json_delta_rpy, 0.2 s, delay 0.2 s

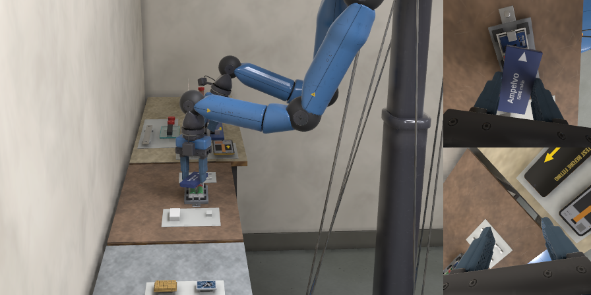R 481 -250 130, 37 -4 -93, -54 -82 -18, 73. L 521 68 69, 0 0 -100, -92 39 0, 45. Base. Camera 510 1962 751, -4 -95 -30, -100 4 -1

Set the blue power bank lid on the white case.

{"left": {"position": {"x": -1.0, "y": -3.0, "z": -8.4}, "rotation": {"roll": 0.0, "pitch": 0.1, "yaw": 6.4}, "grip": 0.38}}
